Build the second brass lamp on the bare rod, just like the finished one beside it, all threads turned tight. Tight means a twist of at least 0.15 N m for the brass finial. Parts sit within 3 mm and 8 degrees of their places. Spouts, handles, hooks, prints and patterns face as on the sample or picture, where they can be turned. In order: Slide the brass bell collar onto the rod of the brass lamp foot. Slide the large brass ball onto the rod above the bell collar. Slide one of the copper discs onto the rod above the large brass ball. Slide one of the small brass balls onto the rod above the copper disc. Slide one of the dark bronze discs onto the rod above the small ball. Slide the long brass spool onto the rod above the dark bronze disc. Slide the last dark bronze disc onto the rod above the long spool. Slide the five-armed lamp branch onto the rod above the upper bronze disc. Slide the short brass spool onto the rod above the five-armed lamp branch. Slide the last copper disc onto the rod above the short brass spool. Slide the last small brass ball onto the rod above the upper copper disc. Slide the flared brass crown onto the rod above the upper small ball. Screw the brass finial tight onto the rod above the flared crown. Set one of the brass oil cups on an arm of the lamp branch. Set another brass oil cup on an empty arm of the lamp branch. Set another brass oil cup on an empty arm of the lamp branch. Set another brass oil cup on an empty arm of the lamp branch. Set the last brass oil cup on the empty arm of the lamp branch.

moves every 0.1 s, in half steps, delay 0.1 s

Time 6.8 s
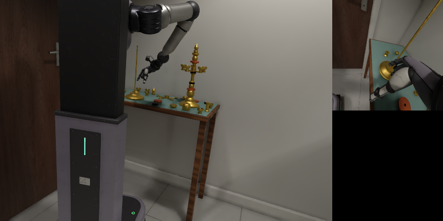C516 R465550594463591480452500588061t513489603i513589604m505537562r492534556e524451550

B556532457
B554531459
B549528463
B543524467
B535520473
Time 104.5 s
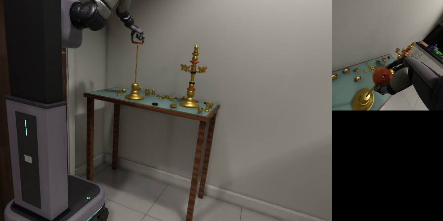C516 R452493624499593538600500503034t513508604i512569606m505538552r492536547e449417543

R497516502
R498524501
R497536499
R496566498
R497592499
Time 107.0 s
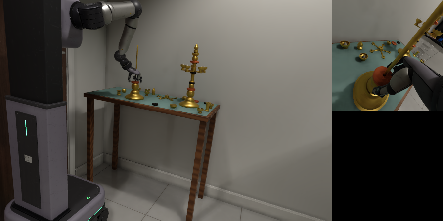C516 R451556624499593537600500504043t513501604i513577605m505537561r492534554e449451578

R428454445503474501500t500504500i500497500m500500501r500500501
R404460474503464501500t500505500i500496500
R394472513503458501500i500496500e469484512
R399490558503454501500t500501500i500499500
R415508591504452502500t500506500i500494500m500500499r500500499
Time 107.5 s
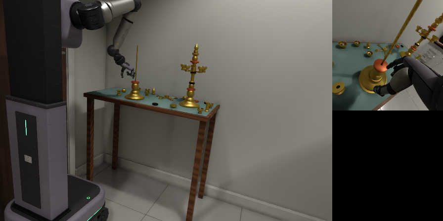C516 R438548617492592538598500522038t513505604i513574605m505536562r492534555e447444576

R443526615504450502500t500501500i500498500m500501500r499500500
R471540627504450502500t500508500i500492500m500500499r500500499
R495554630504450502500t500499500i500501500m500500501r500500501
R509564628504450502500t500499500
R511574621504450502500
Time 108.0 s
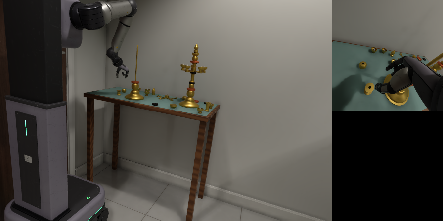C516 R427554638478591535585500553029t513510604i513568606m505537562r492534555e442451582

R507580615504450502500
R502584601503452501500
R496582586503458501500
R496572561503468501500
R496560539500478500500
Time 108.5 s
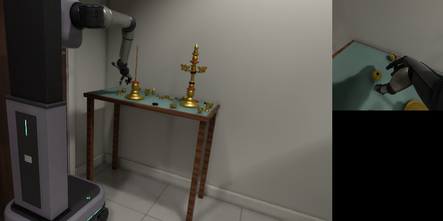C516 R427569661466590527563500578033t513508604i513571606m505537563r492534556e440471587

R499538520500488500500
R498520508
hold
hold
hold
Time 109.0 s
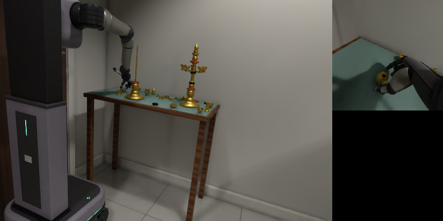C516 R426577666463590523555500584033t513508604i513571606m505537563r492534556e438482587

hold
R497506499t500503500i500498500m500500499
R497514499t500508500i500493500m500500498r500500498
R497520499m500500499r500500499
R499520498t500511500i500488500r500499500
Rt500510500i500489500m500500501r500500501
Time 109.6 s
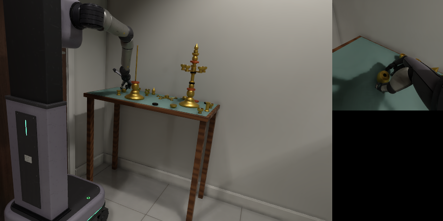C516 R426579666463590524555500584025t513513605i513566606m505537561r492534555e438484587

R499506498t500504499i500494499
Rt500509498i501490497m500500498r500500498
Rt501515496i502484495
Ri502485496m500500497
Rt500517496i502483496m500500497r500500498
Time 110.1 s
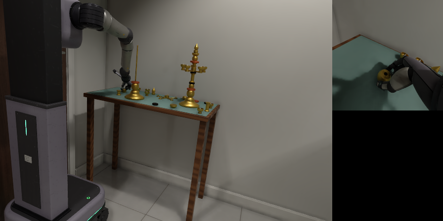C516 R426581666464590524555500584018t513518604i513561605m505537560r492534554e438486587

R496496498500498500500r500500498
R486476490500492500500m500500497r500500498
R476452483500484500500t501516496r500500498
R458420471502474499500
R445398460502464499500m500500498r500500498
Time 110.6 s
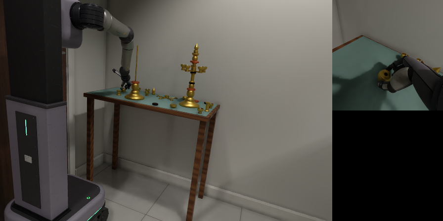C516 R425579665463590522552501585018t512518604i513561605m505537556r492534551e439483587

R431386450500456500500
R426382446500452500500m500500498r500501498
R424382446500450500500
R421384445500448500500
R417384448498448501500t503516496m500501499r500501499
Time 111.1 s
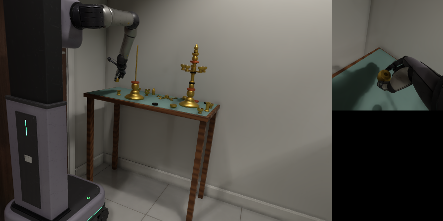C516 R413558656458590512526500596018t512518604i513561605m505537554r492534549e446463583

R417384451498448501500
R415384452498450501500
R415384454500450500500
R415386454500452500500
R413386456500454500500
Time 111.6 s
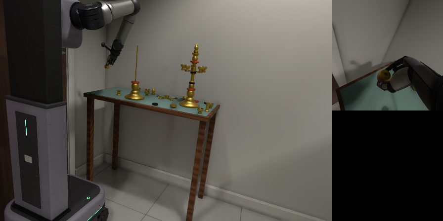C516 R396535646457590496492500600018t513518604i513560605m505538553r492535548e446446577

R415386454500460500500
R415386454500466500500
R414386453498472501500
R413388451498476501500
R411390450500482500500
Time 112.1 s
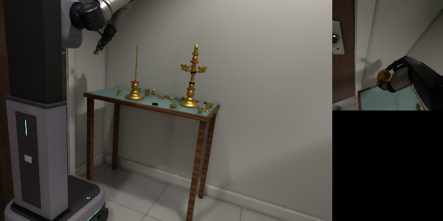C516 R380513636459590485465500594018t513518604i513560605m505538553r492535548e441431571

R411392450500486500500
R415398452500488500500
R423408456
R439428465500494500500
R453446471
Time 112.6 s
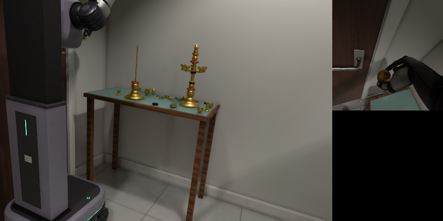C516 R363492627461590481456500590018t513518604i513560605m505538553r492535548e431418563

R470466482
hold
hold
hold
hold
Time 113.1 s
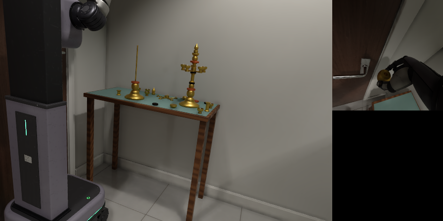C516 R357485623461590480455500589018t513518604i513560605m505538553r492535548e427415559

hold
B502495500
B506487500
B510477500
B514468500
B518460500
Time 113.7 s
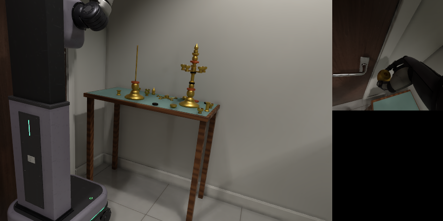C516 R361485623462590480455500589018t513518604i513560605m505538553r492535548e433415559

B521453500
B524448500
B526444501
B527440501
B527438500
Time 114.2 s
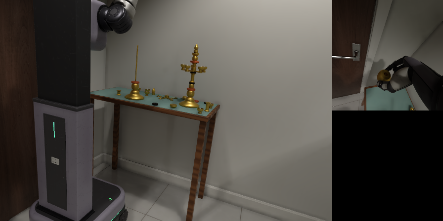C516 R391485624461590480454500589018t513518604i513560605m505538553r492535548e461415560

B528439500
B527441500
B526443500
B523447500
B521454500
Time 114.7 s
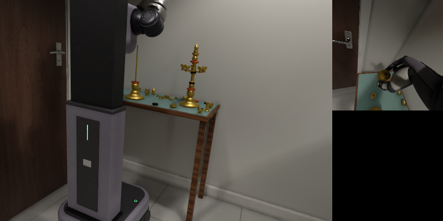C516 R427485625461590480454500589018t513518604i513560605m505538553r492535548e497415561

B518461500
B515468501
B510476501
B506486500
hold
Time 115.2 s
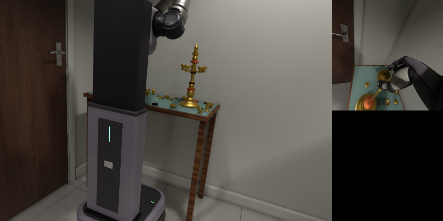C516 R450485626461590480454500589018t513518604i513560605m505538553r492535548e519415562

hold
hold
hold
R504498499
hold
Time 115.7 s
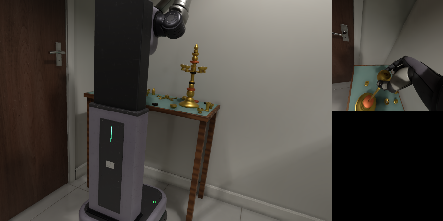C516 R450485626462590480454500589018t513518604i513560605m505538553r492535548e521415562

hold
hold
hold
hold
hold
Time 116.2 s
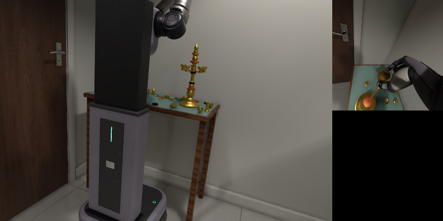C516 R450485626461590480454500589018t513518604i513560605m505538553r492535548e521415562

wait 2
R504512495502500499500
R510526493501502497500
R510536493502502496500
R508536494
R502534496
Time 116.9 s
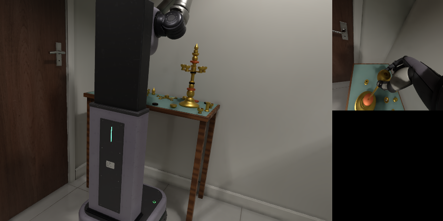C516 R451488625462591481455500589018t513518604i513560605m505538553r492535548e521415562

R501532497
R499534498
R500540500
R500564500
R500590500
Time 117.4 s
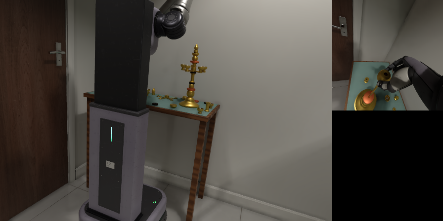C516 R452496625463591481455500589018t513518604i513560605m505538553r492535548e522417565

R499614498
R499628498
R499636498
R499640498
R499640498
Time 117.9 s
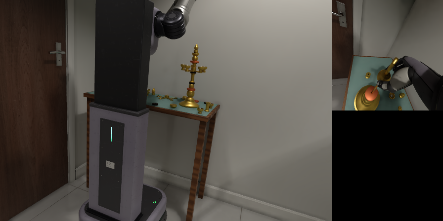C516 R452517625463591481455500589018t513518604i513560605m505538553r492535548e523429578

R499638498
R499628498
R499612498t500513497i501487497r500501499
R501584497t500504499i500496499r500501500
R498556497t500499500i500501500r500499500
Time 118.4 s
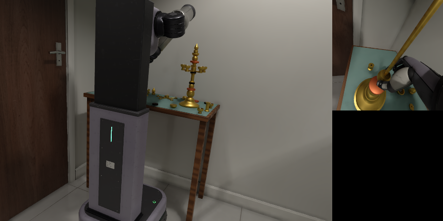C516 R452544625463591481455500589019t513518604i513560605m505538553r492536547e523450590

R499532498t501498500i501502500r500499501
Rt501497500i501503500
Rt500496500i500504500
R499500498t500496500i500504500m500499504r500499503
Rt499497500m500499506r500499505
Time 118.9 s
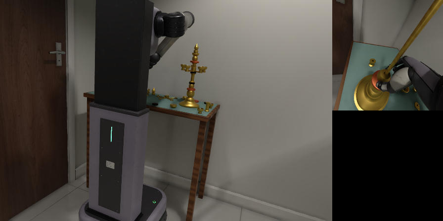C516 R452552625463591482455500589024t514515604i513564605m505538553r492535548e523456592

Rm500499506
R503496501t500496500i500504500m500500505r500500504
R520482508t500495500i500506500m500500504r500500503
R543462516500502500500t500495500i500505500
R572438520500504500500
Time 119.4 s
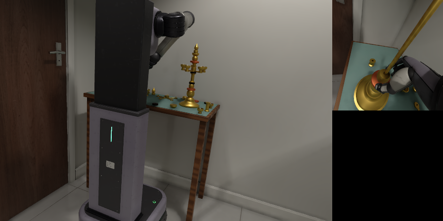C516 R453551625463591482455500589031t513509604i513570605m505536561r492534554e524456591

R596420519500508500500
R611412513500512500500
R618410506499516498500
R622410504501518497500
R623412505501516497500
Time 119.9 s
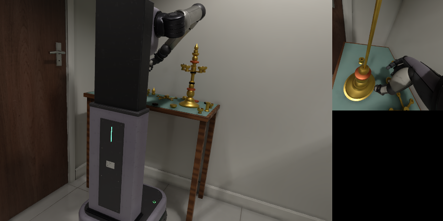C516 R471537629462591484461500592035t513507604i513572605m505536562r492534555e538445581

R623416510502516499500
R626418513500514500500
R630422515500512500500
R632426518499512498500
R633432517499510498500
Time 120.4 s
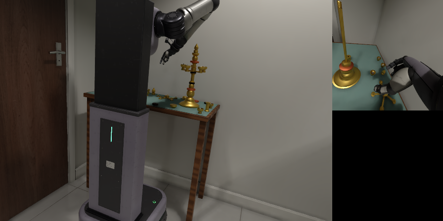C516 R497520631461591489471499596035t513507604i513572605m505536562r492534555e551436563

R636438518499510498500
R640448515499510498500
R644458512501508497500
R647474508501508497500
R648490503
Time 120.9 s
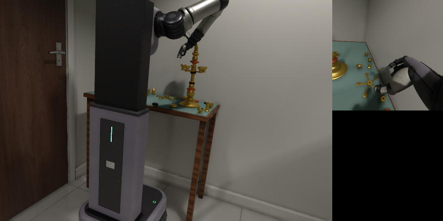C516 R525508635461592491478500597035t513507604i513572605m505536562r492534555e559436551

R645516495
R640540488499504498500
R628564482
R618584477
R606600473
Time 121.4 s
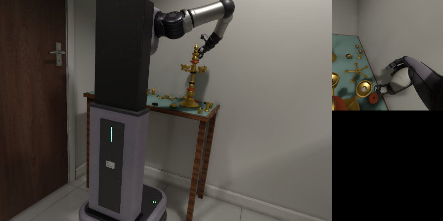C516 R554512634461592492481500598035t513507604i513572605m505536562r492534555e566446547

R596612473501502497500
R581622473501506497500
R571630476501508497500
R560636481501512497500
R550642488501516497500
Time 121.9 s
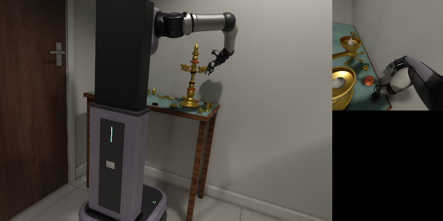C516 R573534629462592493483500599035t513507604i513572605m505536562r492534555e570462549

R535646498501524497500
R522646507501530497500
R507638514501536497500
R496626519501536497500
R491602518501530497500
